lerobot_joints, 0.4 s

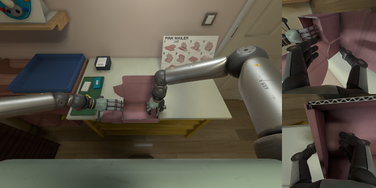R joints 87 20 -120 97 -60 -7 75, 470 -96 21, 1 -1 -100, -2 100 -1, 55, tips 0 -37 145, 23 35 146, 0 36 147, -23 36 147. L joints 72 64 -114 107 -13 17 30, 461 146 76, 17 -78 -60, 22 62 -75, 59, tips 0 39 145, 23 -38 146, 0 -38 147, -23 -38 146. Torso joints 795. Base. Head 0 55. Camera 122 1 711, 57 0 -82, 0 -100 0
{"right_j1.pos": 86.9, "right_j2.pos": 19.9, "right_j3.pos": -119.9, "right_j4.pos": 97.0, "right_j5.pos": -59.8, "right_j6.pos": -6.9, "right_j7.pos": 75.1, "right_grip.pos": 43, "right_thumb_x.pos": 0.0, "right_thumb_y.pos": -36.7, "right_thumb_z.pos": 145.0, "right_index_x.pos": 23.0, "right_index_y.pos": 35.4, "right_index_z.pos": 146.4, "right_middle_x.pos": 0.0, "right_middle_y.pos": 35.5, "right_middle_z.pos": 146.6, "right_ring_x.pos": -23.0, "right_ring_y.pos": 35.8, "right_ring_z.pos": 146.7, "left_j1.pos": 71.6, "left_j2.pos": 63.8, "left_j3.pos": -113.6, "left_j4.pos": 107.3, "left_j5.pos": -12.7, "left_j6.pos": 16.6, "left_j7.pos": 30.1, "left_grip.pos": 47, "left_thumb_x.pos": 0.0, "left_thumb_y.pos": 38.8, "left_thumb_z.pos": 144.8, "left_index_x.pos": 23.0, "left_index_y.pos": -38.0, "left_index_z.pos": 146.5, "left_middle_x.pos": 0.0, "left_middle_y.pos": -37.7, "left_middle_z.pos": 147.1, "left_ring_x.pos": -23.0, "left_ring_y.pos": -37.6, "left_ring_z.pos": 146.2, "t1.pos": 794.5, "forward.pos": 0.0, "left.pos": 0.0, "turn_left.pos": 0.0, "pan.pos": -0.1, "tilt.pos": 55.0}

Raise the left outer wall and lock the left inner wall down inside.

{"right_j1.pos": 85.6, "right_j2.pos": 17.4, "right_j3.pos": -121.0, "right_j4.pos": 94.5, "right_j5.pos": -60.7, "right_j6.pos": -7.6, "right_j7.pos": 75.9, "right_grip.pos": 48, "right_thumb_x.pos": 0.0, "right_thumb_y.pos": -37.1, "right_thumb_z.pos": 145.0, "right_index_x.pos": 23.0, "right_index_y.pos": 43.6, "right_index_z.pos": 148.5, "right_middle_x.pos": 0.0, "right_middle_y.pos": 41.3, "right_middle_z.pos": 148.4, "right_ring_x.pos": -23.0, "right_ring_y.pos": 42.2, "right_ring_z.pos": 148.4, "left_j1.pos": 65.1, "left_j2.pos": 77.0, "left_j3.pos": -114.3, "left_j4.pos": 111.5, "left_j5.pos": -9.6, "left_j6.pos": 21.4, "left_j7.pos": 37.1, "left_grip.pos": 47, "left_thumb_x.pos": 0.0, "left_thumb_y.pos": 39.4, "left_thumb_z.pos": 144.8, "left_index_x.pos": 23.0, "left_index_y.pos": -38.5, "left_index_z.pos": 146.5, "left_middle_x.pos": 0.0, "left_middle_y.pos": -37.7, "left_middle_z.pos": 147.2, "left_ring_x.pos": -23.0, "left_ring_y.pos": -37.7, "left_ring_z.pos": 146.1, "t1.pos": 793.2, "forward.pos": 0.0, "left.pos": 0.0, "turn_left.pos": 0.0, "pan.pos": -0.2, "tilt.pos": 55.0}
